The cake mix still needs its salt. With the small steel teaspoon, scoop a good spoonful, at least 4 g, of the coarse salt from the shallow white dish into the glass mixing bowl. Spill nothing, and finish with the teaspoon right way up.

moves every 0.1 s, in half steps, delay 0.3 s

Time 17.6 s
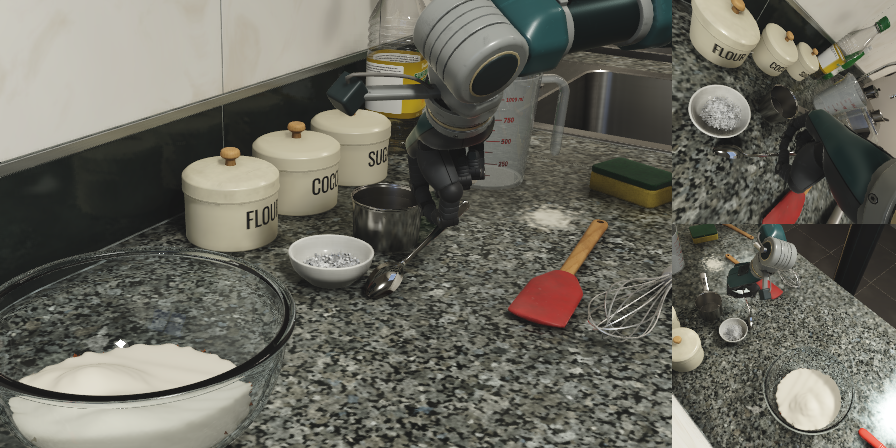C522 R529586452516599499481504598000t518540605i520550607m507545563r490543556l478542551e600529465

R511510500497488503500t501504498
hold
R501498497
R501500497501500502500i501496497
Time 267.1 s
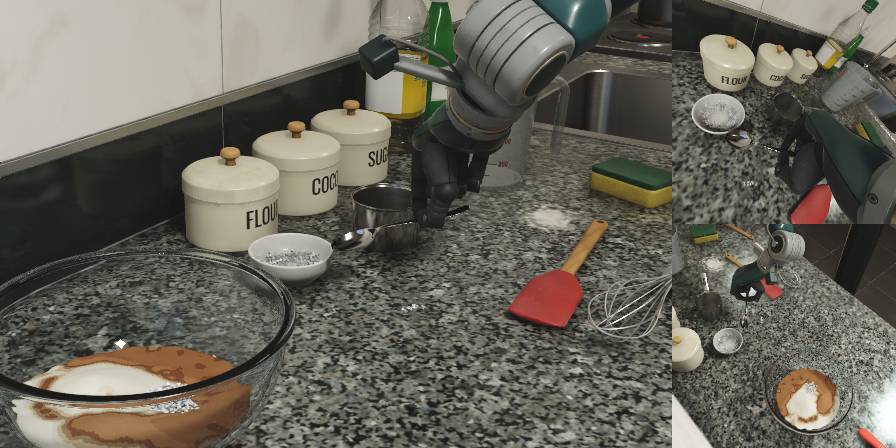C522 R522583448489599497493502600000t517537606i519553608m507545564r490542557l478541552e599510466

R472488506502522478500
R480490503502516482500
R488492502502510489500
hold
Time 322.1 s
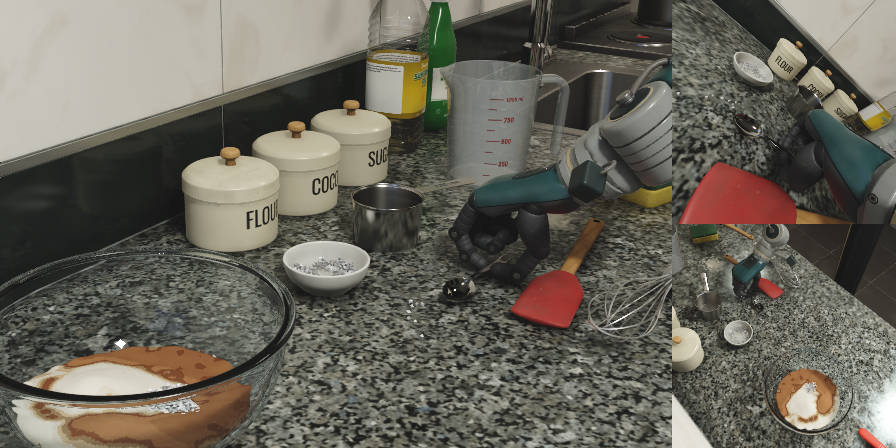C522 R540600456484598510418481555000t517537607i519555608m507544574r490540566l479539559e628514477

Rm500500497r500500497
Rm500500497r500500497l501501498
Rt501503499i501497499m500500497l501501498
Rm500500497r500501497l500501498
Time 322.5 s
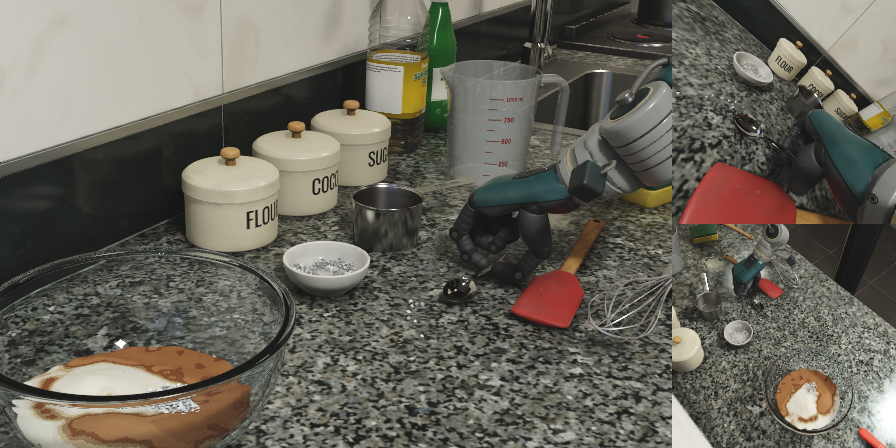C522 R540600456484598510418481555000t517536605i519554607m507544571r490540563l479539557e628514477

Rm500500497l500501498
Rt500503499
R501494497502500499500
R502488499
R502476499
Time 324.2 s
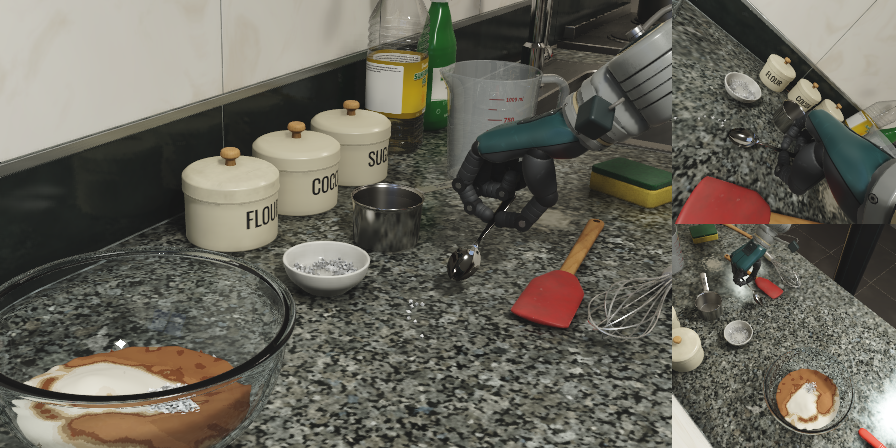C522 R540586456484598511418481555000t517537606i520553607m507544566r490541559l479541553e634512478

R488474492497520497500
R486476490495524498500
R483480489495528498500
R483490489494532496500
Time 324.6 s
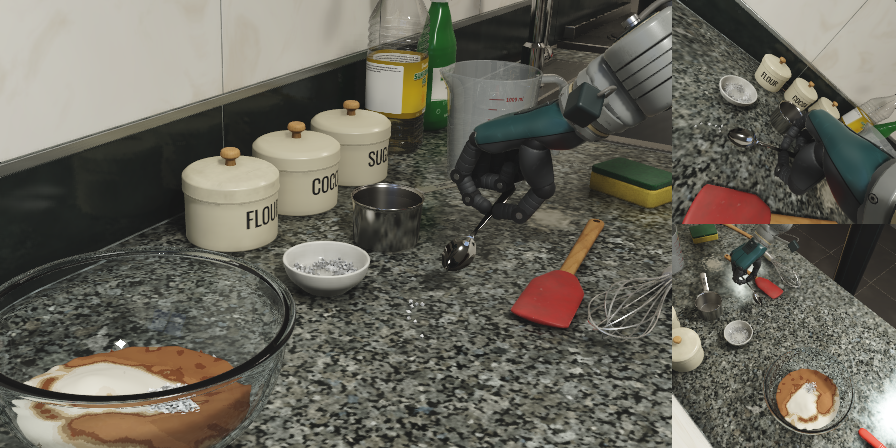C522 R539583456486598510423482561000t517537606i520553607m507544566r490541559l479541553e633512478

R481496490494534496500
R481498490494532496500t502503499i500497499r500501499e449504485
R483498489492532496500e452504486
R485498489492534496500e453506483
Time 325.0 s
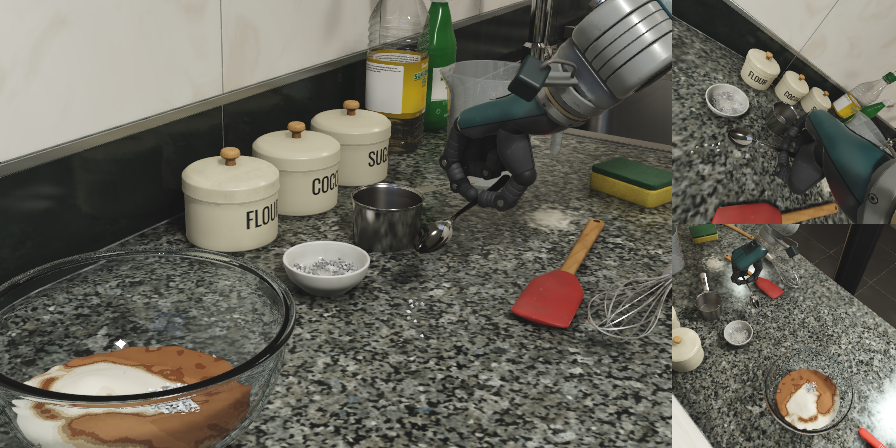C522 R535580454490599508438488577000t517537606i520553607m507544566r490541559l479541553e624515477

R483500489494534496500e451506482
R481498490495532498500
R481498490494532496500
R482498492495530493500
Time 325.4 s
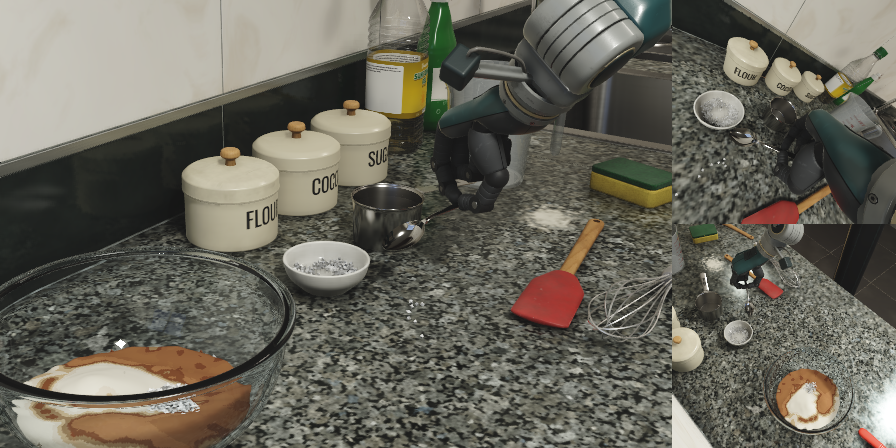C522 R531580451495600504459494591000t518536606i519553608m507544566r490542558l479541553e613516473

R479496495496526489500
R478494498500518483500
R474494499502512476500
R472494500502508471500
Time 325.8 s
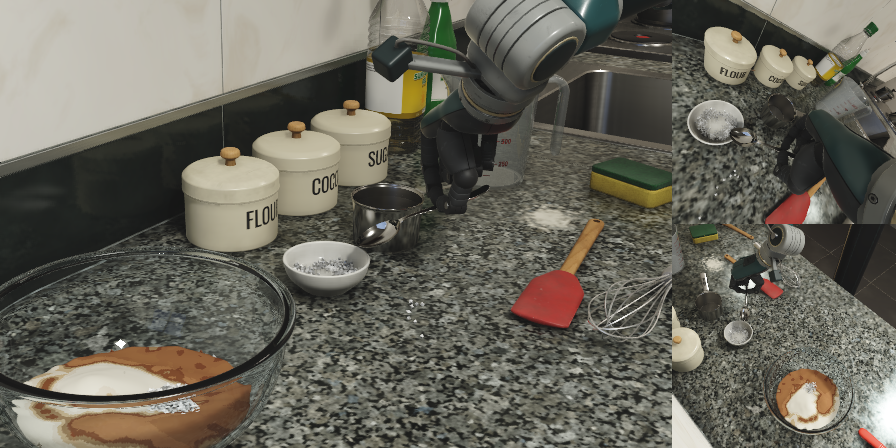C522 R527580450500600501481499598000t518536606i519553608m507544566r490542558l479541553e603517468

R471492502501504470500
R475492503502504471500
R480492503502502476500e451496454
R487494500502500482500
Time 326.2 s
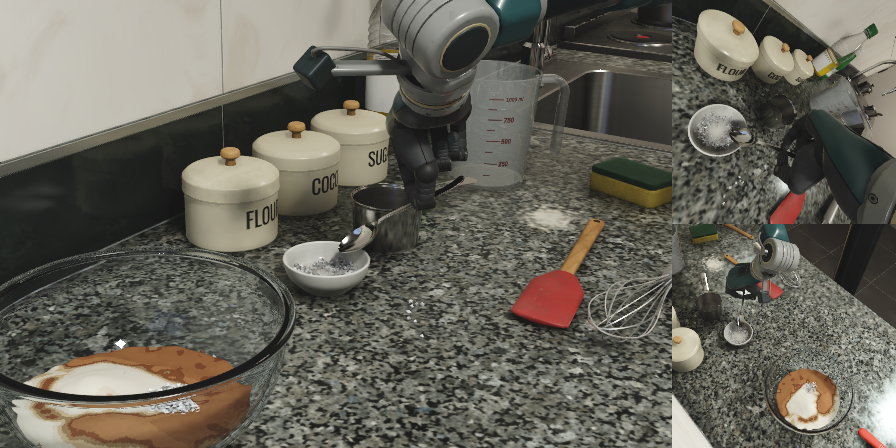C522 R521580450519598500490502599000t518536606i519553608m507544566r490542558l479541553e592519460

R494496500503500490500
hold
R502496499500500500500
hold
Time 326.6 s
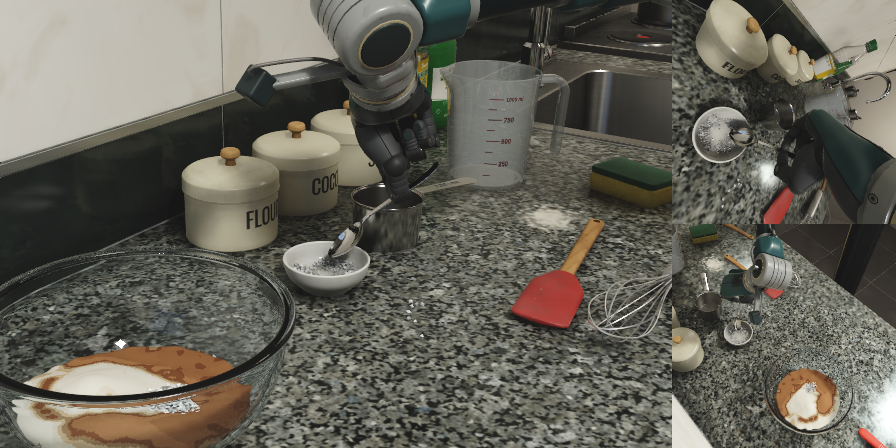C522 R518578450535594500492503600000t518536606i519553608m507544566r490542558l479541553e582518451

hold
R501498497502500493500
R499496496503500484500
R496496495504500475500
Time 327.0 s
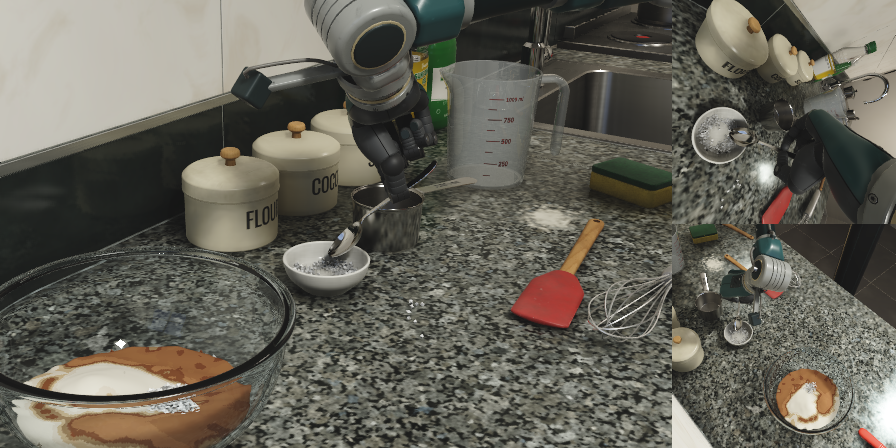C522 R517578451536593500492503600000t518536606i519553608m507544566r490542558l479541553e581518450

R496494495503500469500
R497498493501498470500
R500502494502498476500
R503508497
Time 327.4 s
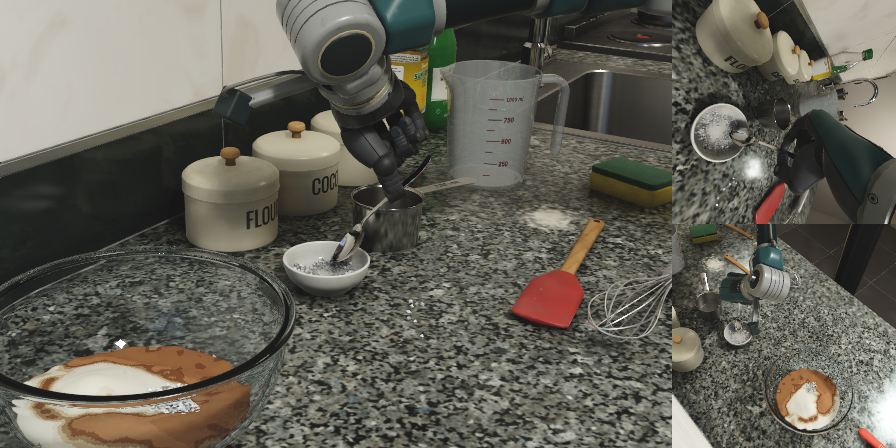C522 R517578450549587501492503600000t518536606i519553608m507544566r490542558l479541553e577519445

R504514499501500502500
R502518499498500518500
R499516498496500529500e521498539
R492512496494500530500t500505498e519496533
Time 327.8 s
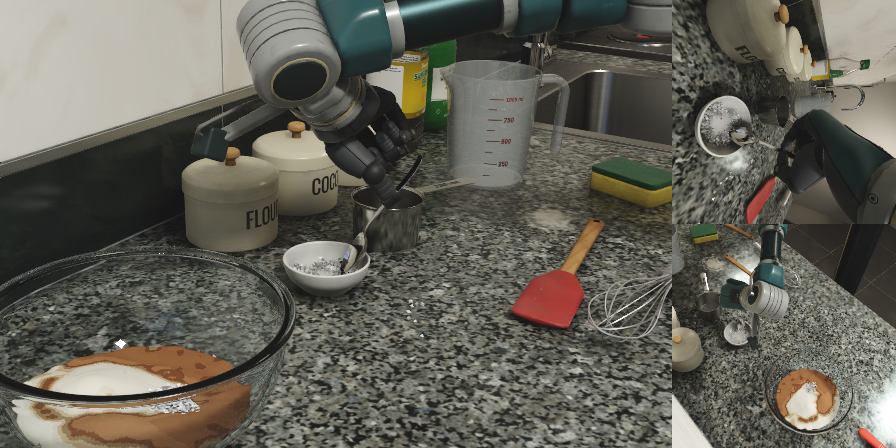C522 R516579449561579502492503600000t518536606i519553608m507544566r490542558l479541553e571521435

R487510494495500526500e514500520
R485508493496500523500e509498514
R487508494496500523500e513500517
R495510498495500526500
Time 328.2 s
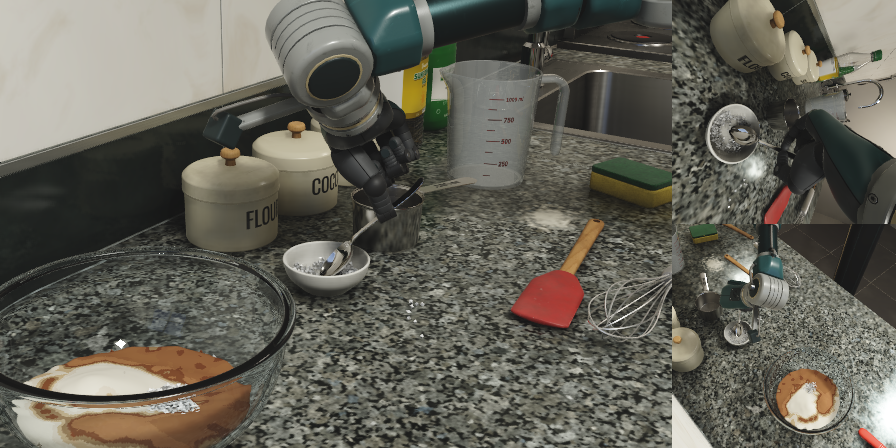C522 R514583449545589500491505600000t518537607i519553608m507544566r490542558l479541553e575521442

R504514500494500530500
R509514501493500533500
R511512500493500533500
R510512498494500530500
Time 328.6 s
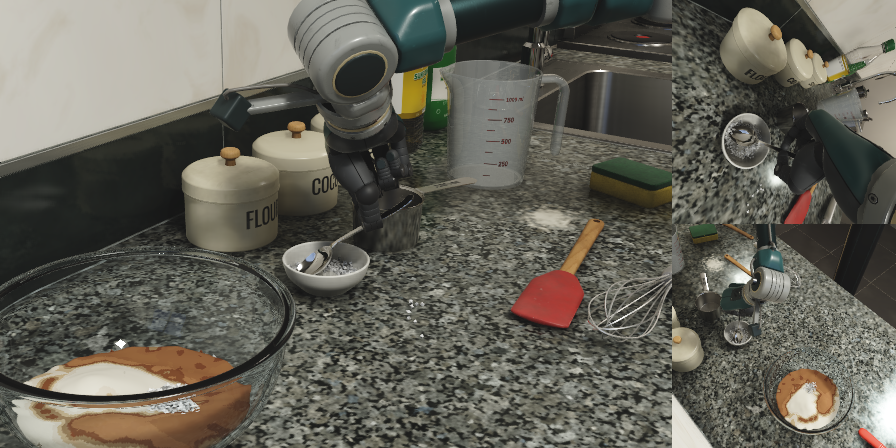C522 R511586448528596497490506599000t518537607i519553608m507544566r490542558l479541553e578520447

R510512498494500530500
R511512500492500531500
R511514502492498531500
R511512502493498533500
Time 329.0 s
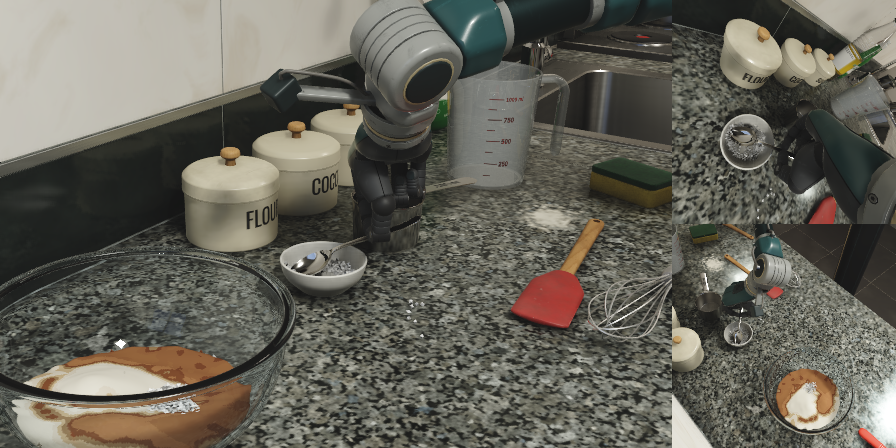C522 R512589449504600493489508599000t518537607i519553608m507544566r490542558l479541553e588521457

R513512501494498534500
R513508501492498535500
R513506501492496535500
R512502504492496535500
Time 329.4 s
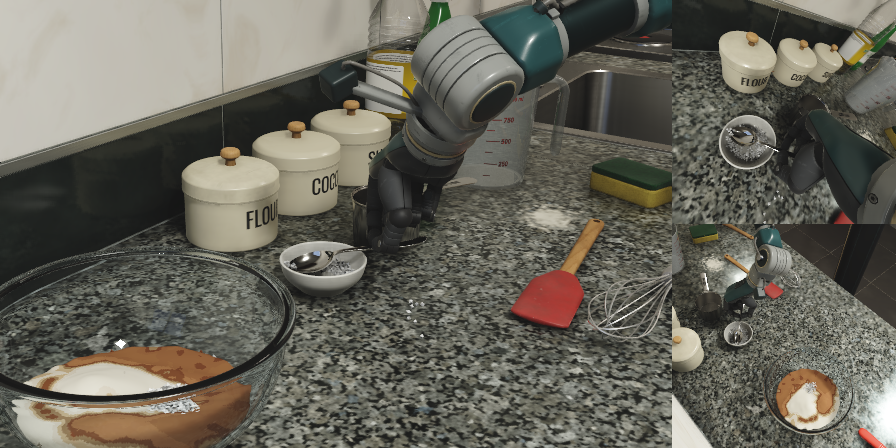C522 R512592449480597488485510598000t518537607i519553608m507544566r490542558l479541553e597521464

R512500504493496533500
R511496502493496526500
R508494499494496519500
R506494500498498511500
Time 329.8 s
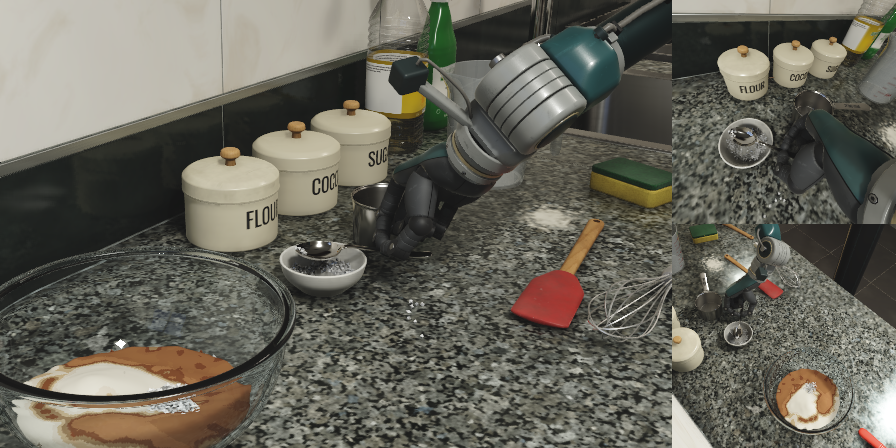C522 R514593450456588482480510597000t518537607i519553608m507544566r490542558l479541553e608520470

hold
hold
R501500497
hold
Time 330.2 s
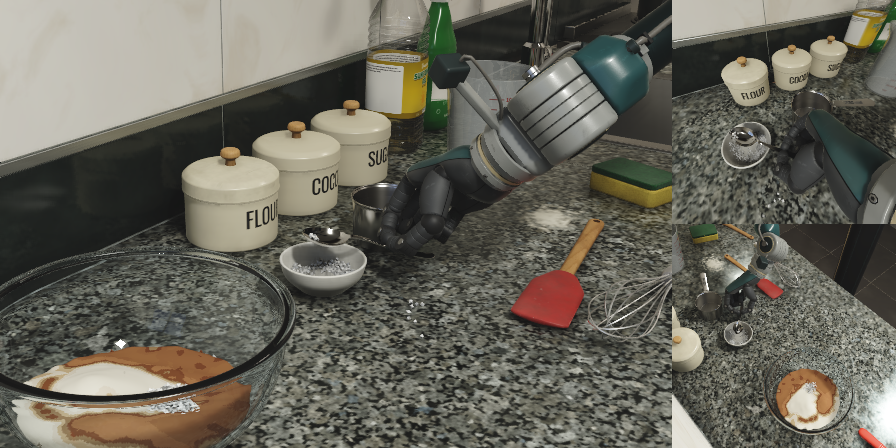C522 R514592451446581478477510597000t518537607i519553608m507544566r490542558l479541553e613519473

hold
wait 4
R504494499501500491500
R504492499502498482500
R504488499504498475500
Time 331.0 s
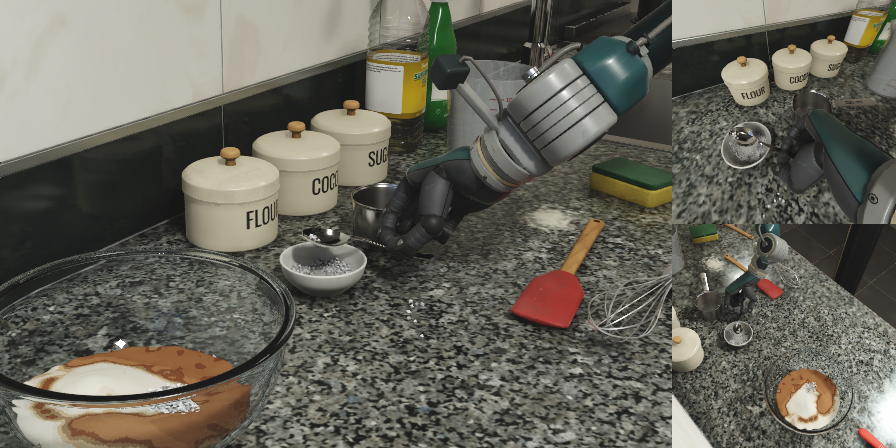C522 R514592451446581478477510597000t518537607i519553608m507544566r490542558l479541553e613519473

R504486499503500469500
R505486496504500464500
R505486496505498462500e464496484
R502486499506496464500
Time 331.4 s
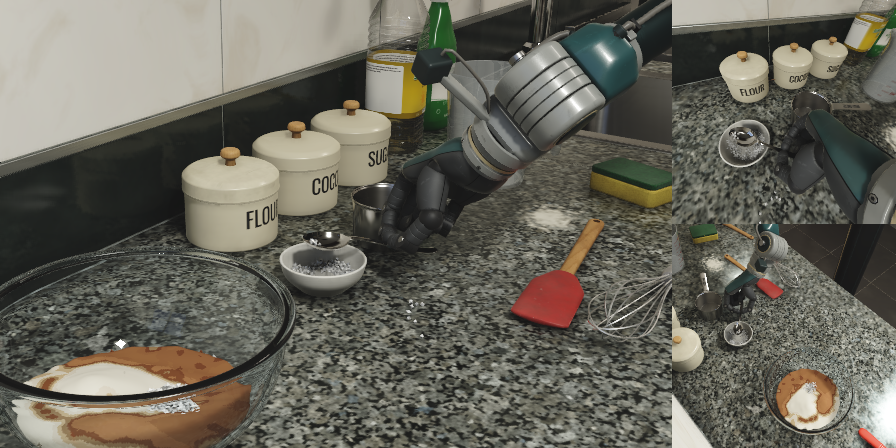C522 R515591451456587479477512597000t518537607i519553608m507544566r490542558l479541553e612519472

R499486503506494466500
R500488504508494465500
R497488503508494465500
R494492502508492465500
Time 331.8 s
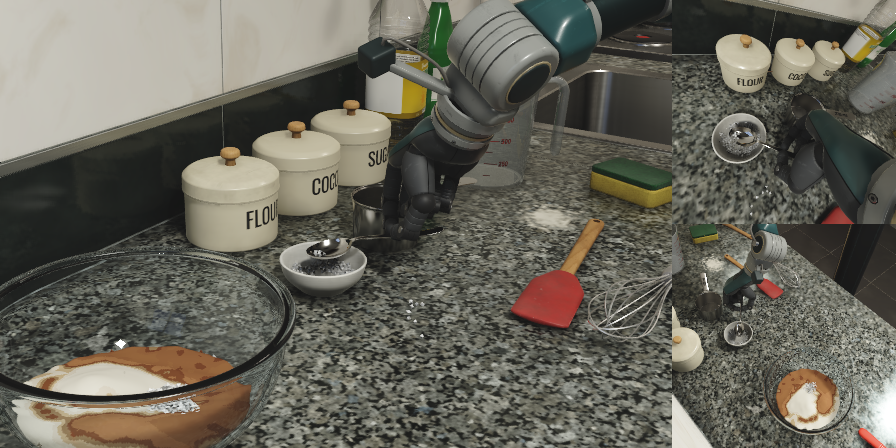C522 R516589450482597481480515597000t518537607i519553608m507544566r490542558l479541553e604519469

R490496502508492469500
R486502497505494479500
R483504494501494491500
R485504493497496503500
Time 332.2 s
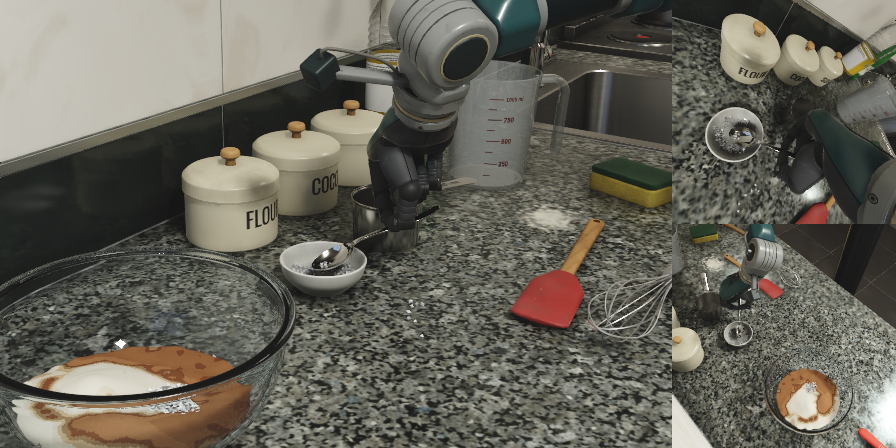C522 R516587452510599486479516596000t518537607i519553608m507544566r490542558l479541553e595520463

R491506493493500515500
R498510494491504522500
R502512495490506529500
R506512493488508532500
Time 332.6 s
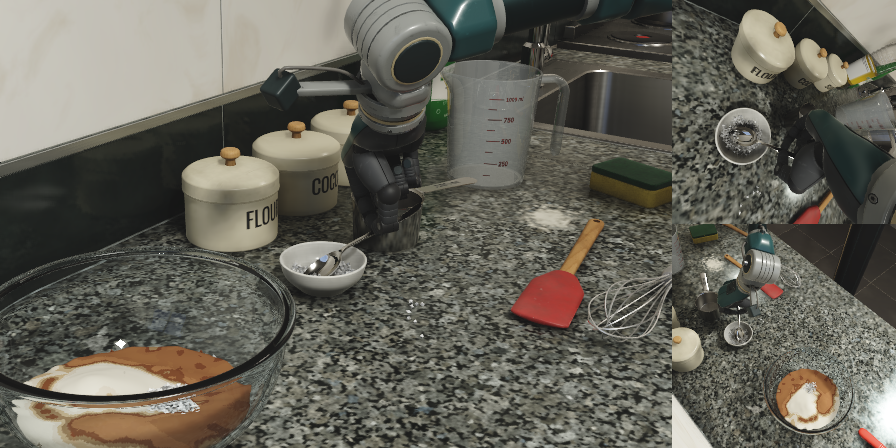C522 R513588451519597487476517596000t518537607i519553608m507544566r490542558l479541553e589521458

R510512492488510532500
R512510491490512531500
R512508491488514530500
R514508493486514531500
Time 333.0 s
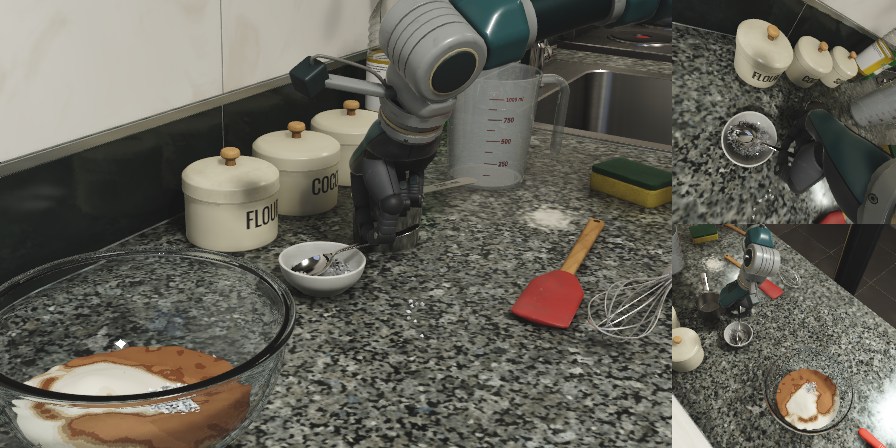C522 R512591450498598480476519595000t518537607i519553608m507544566r490542558l479541553e596521463

R515506494488514532500
R516502496491512533500
R515500499491510533500
R511498500493506528500
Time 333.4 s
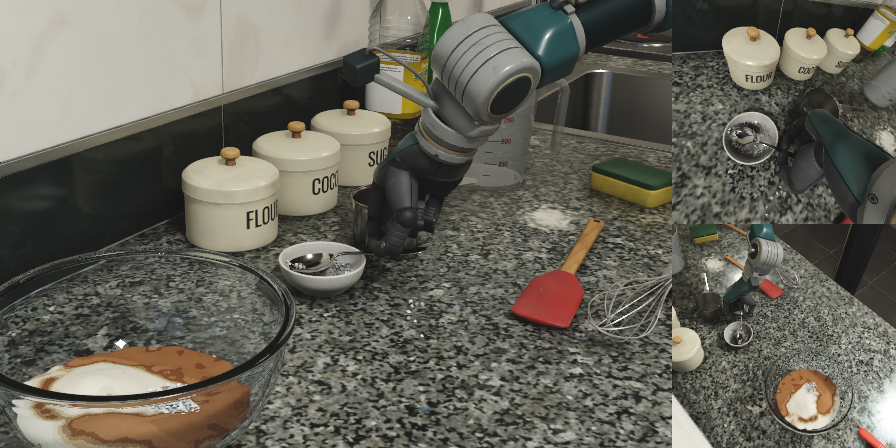C522 R513593448473592473481522596000t518537607i519553608m507544566r490542558l479541553e605521469

R509496501495502521500
hold
hold
hold
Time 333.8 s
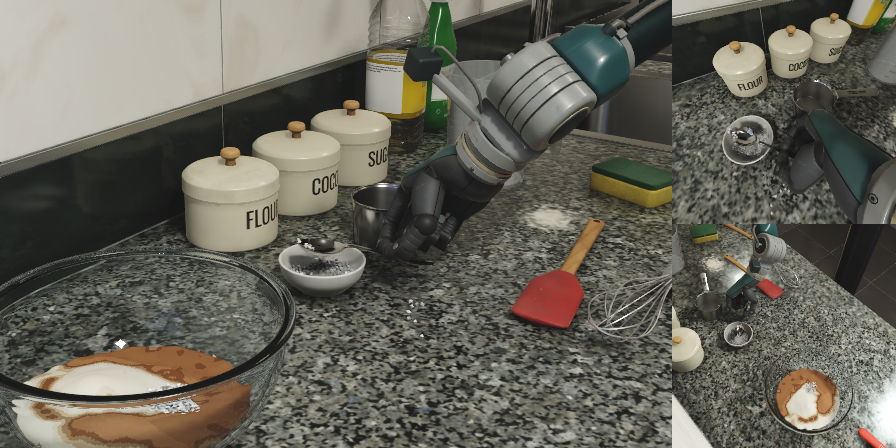C522 R514593448450582471483524596000t518537607i519553608m507544566r490542558l479541553e612519472

hold
hold
hold
hold
R504498499500502500500
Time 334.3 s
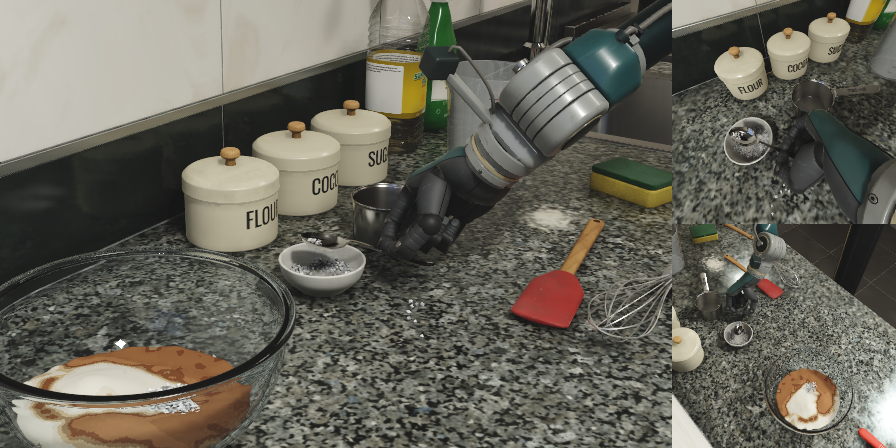C522 R514593448447579470482524595000t518537607i519553608m507544566r490542558l479541553e613519473

R503494497502504495500
R503492497506506487500
R502488495509508478500
R504486494510510471500
R506484493512512468500e456504478
R506484493512512468500e452500475
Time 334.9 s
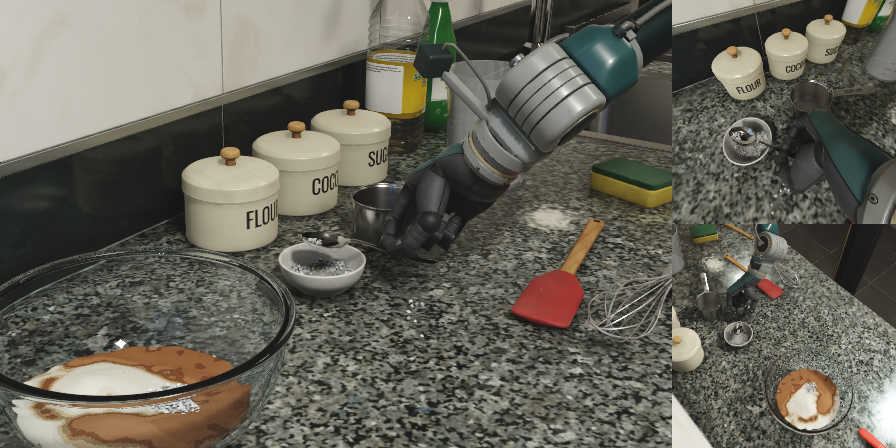C522 R515592448450582473485523596000t518537607i519553608m507544566r490542558l479541553e612519472

R504484492510512469500
R502486493505512468500
R499486492501514468500
R498488490498514467500
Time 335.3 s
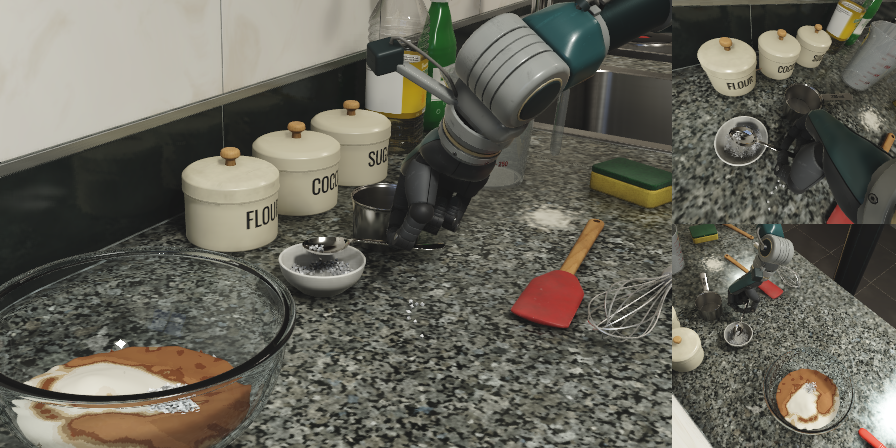C522 R516590447468593483498518598000t518537607i519553608m507544566r490542558l479541553e603520468

R498488490496514467500
R498488490496514467500
R497492491496514467500
R490494491497514469500
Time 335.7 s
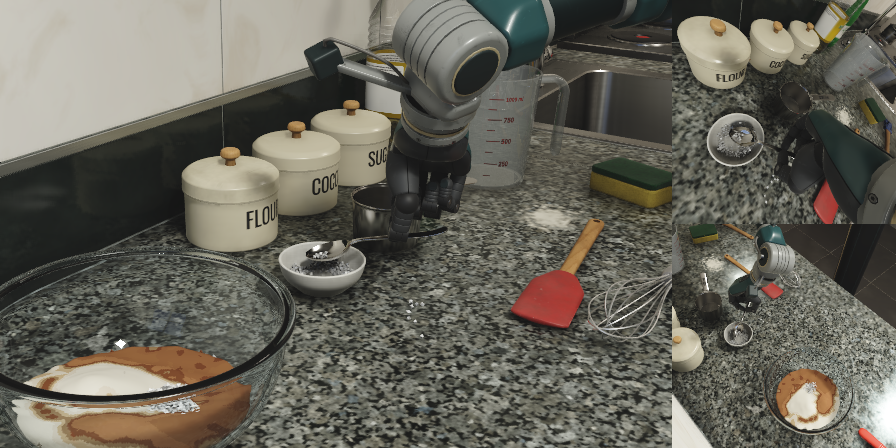C522 R517588446491599486512515598000t518537607i519553608m507544566r490542558l479541553e593521461

R485496495498512477500
R484500497499510485500
R485502499499506498500
R485504501499504509500
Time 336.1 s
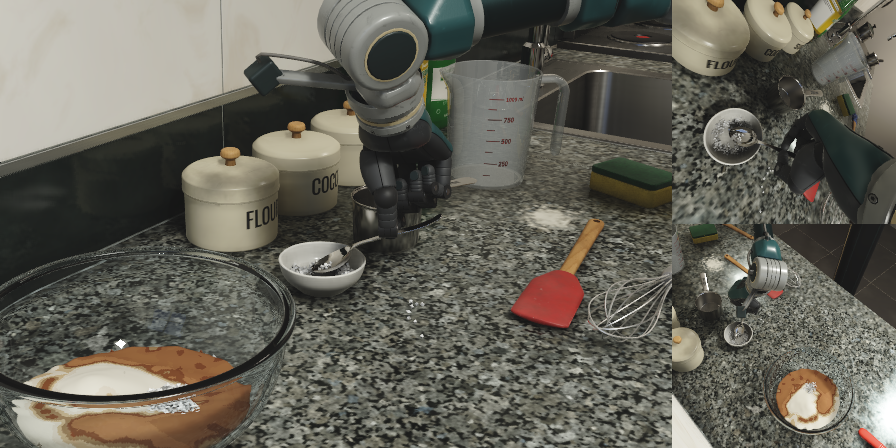C522 R516586444514597482527514595000t518537607i519553608m507544566r490542558l479541553e582522451

R492508501503502520500
R498510501506502528500
R504512499506500532500e531496537
R507514497506500532500
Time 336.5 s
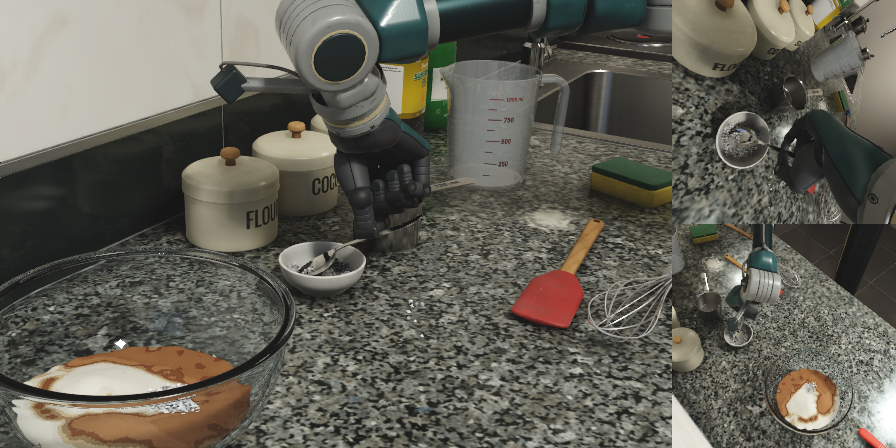C522 R512587444516596479532515594000t518537607i519553608m507544566r490542558l479541553e578523445

R509514497504502535500
R512512498504500535500
R512510498503498535500t499504497
R514510497502496533500
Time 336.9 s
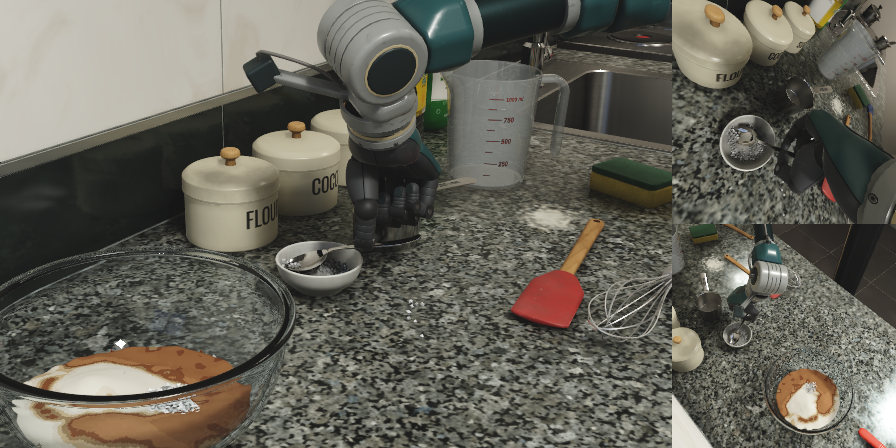C522 R511590444494599484529517594000t518537607i519553608m507544566r490542558l479541553e584523453

R515508499503494535500
R515506501503492535500
R516502503502488533500
R516498503503486531500
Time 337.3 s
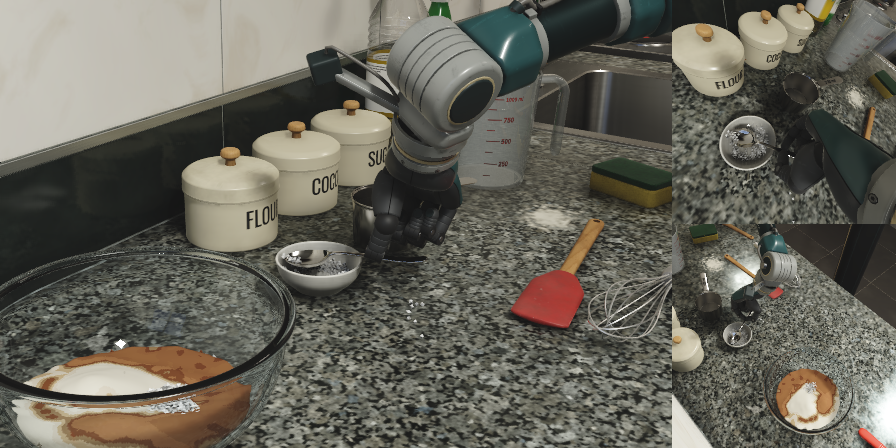C522 R512593444469594487523521595000t517537606i519553608m507544566r490542558l479541553e594523461

R512498504503488525500
R509498501500490517500
R504498500499494509500
R504498499
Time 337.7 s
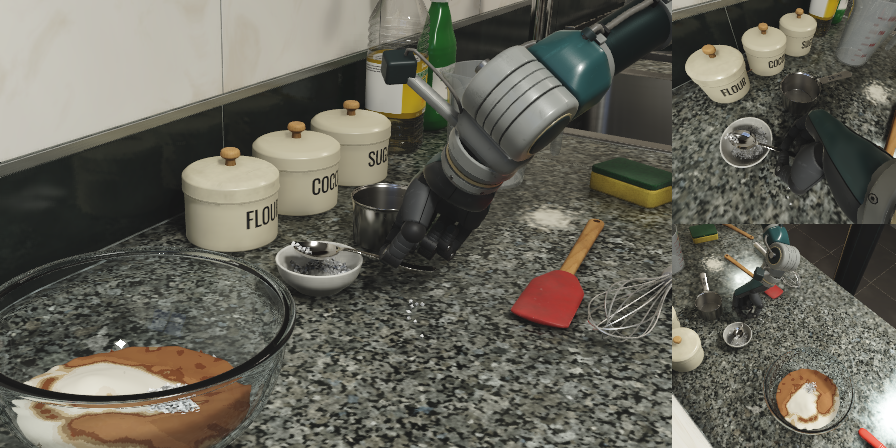C522 R513593445447584485510523597000t517537606i519553608m507544566r490542558l479541553e603522468

hold
hold
hold
hold
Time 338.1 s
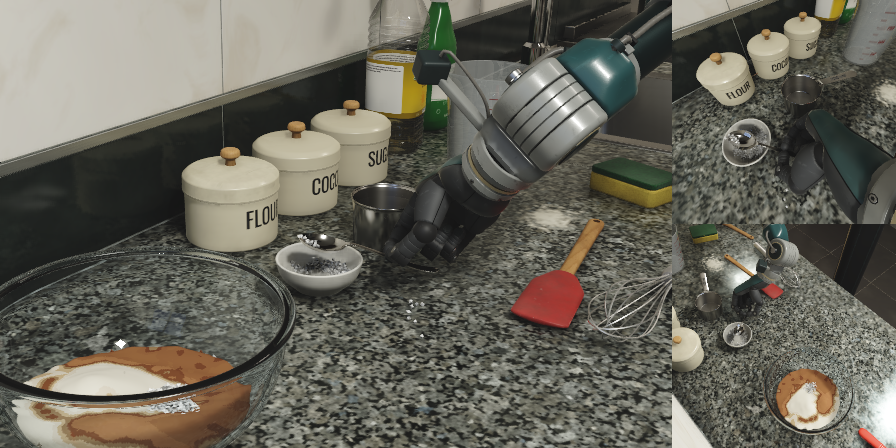C522 R514593445441579483503523597000t517537606i519553608m507544566r490542558l479541553e607521470

hold
hold
hold
hold
R503496501502500493500
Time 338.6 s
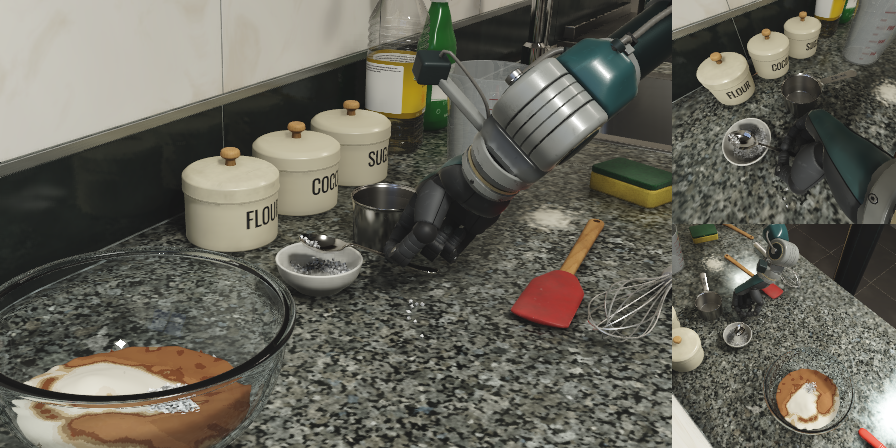C522 R514593445442579483503523597000t517537606i519553608m507544566r490542558l479541553e607521470

R503494503503498484500
R504490505505498474500
R504488505505498468500t501504498
R502488506504498464500
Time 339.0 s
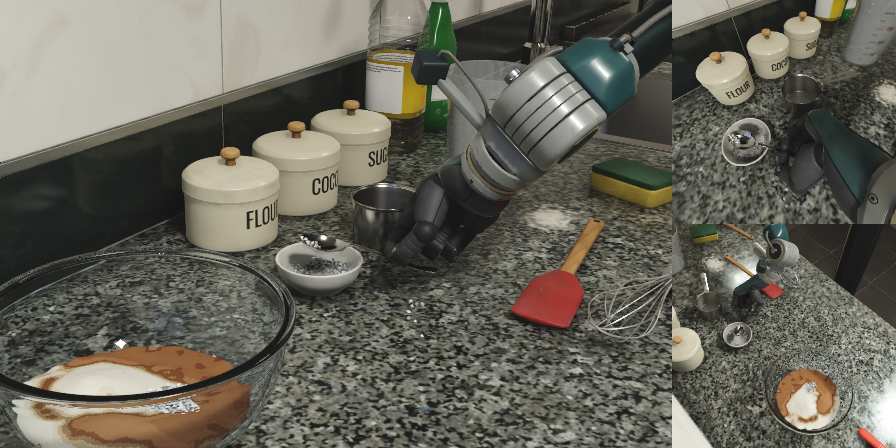C522 R514593446443581483504523597000t517537606i519553608m507544566r490542558l479541553e607521470

R500486504504496464500
R500484504504496464500
R500484504504494464500e461492476
R501486502504494464500e460494472
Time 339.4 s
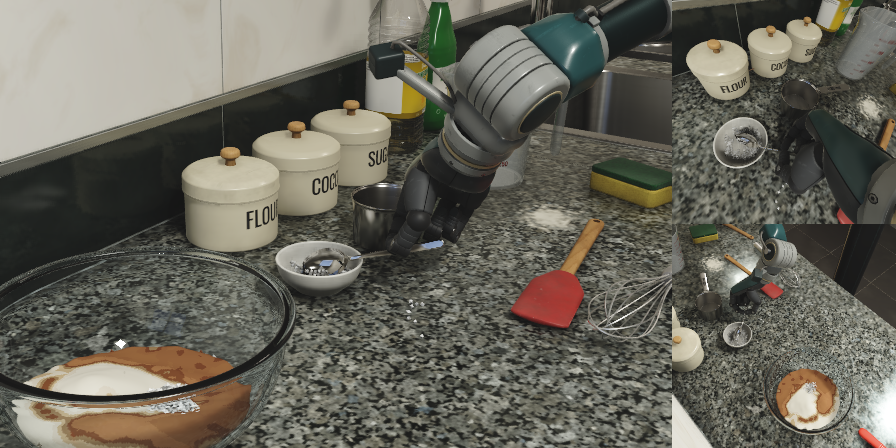C522 R515591447463592485507519598000t517538606i519552608m507544566r490542558l479541553e602522467

R499484503504494464500
R497488503504494464500
R493490503503494467500
R487494500504494471500
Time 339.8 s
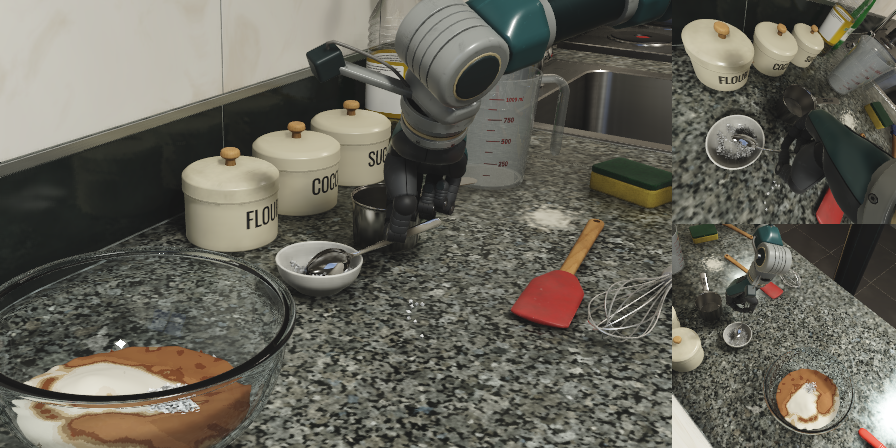C522 R516588448490598486507515599000t517539606i519552608m507544566r490542558l479541553e594521462

R482496498503496480500
R482498496
R484502497501498504500
R490506497499500515500
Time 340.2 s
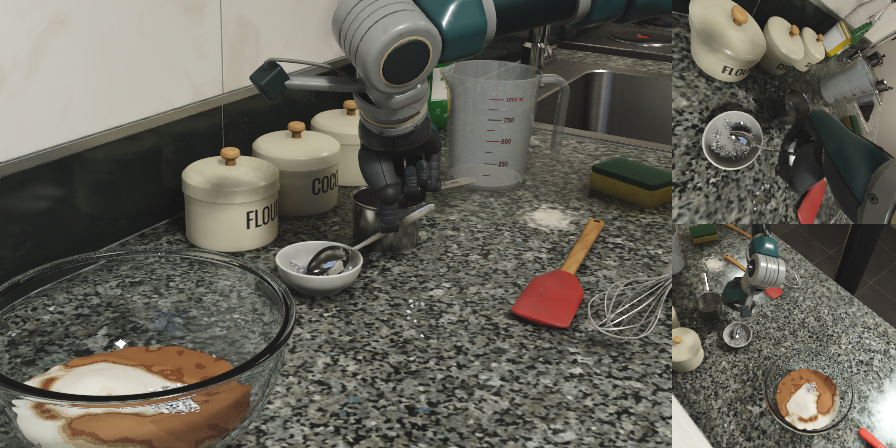C522 R515587449516598487506512599000t517539606i519552608m507544566r490542558l479541553e585522454

R497510497496500525500
R504512499495500532500
R507514497493502533500
R509514497493502533500
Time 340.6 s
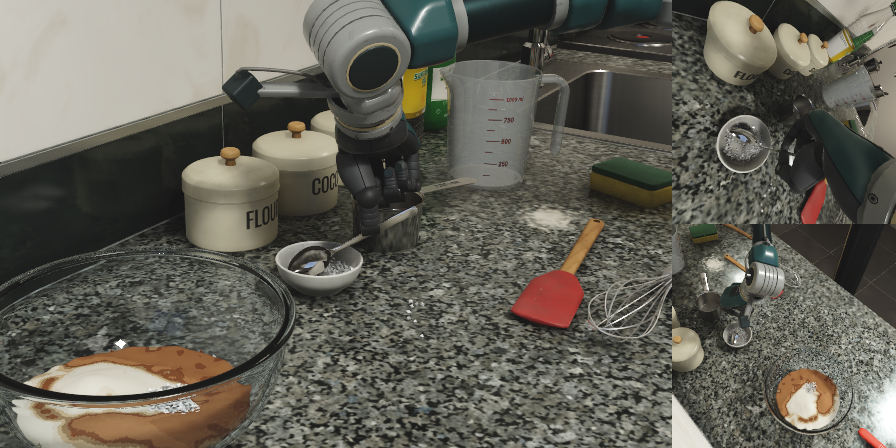C522 R511588448515598488505512599000t517539606i519552608m507544566r490542558l479541553e582522451

R509512497494502534500
R512512498494502534500
R514510497492504535500
R516506496492506535500
